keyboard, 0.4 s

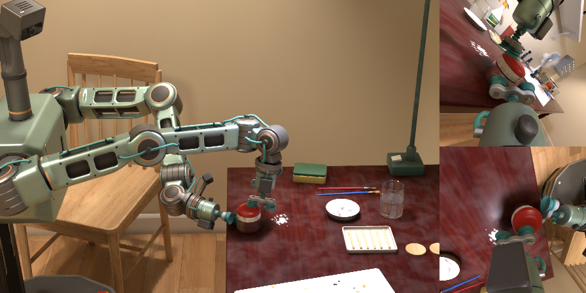R 82 1043 1629, -16 97 -20, -99 -15 9, 40. L 15 1065 1614, 87 2 -50, -40 -55 -73, 0. Camera 1094, -1 46 89, 100 3 0

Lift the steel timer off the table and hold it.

R> r2
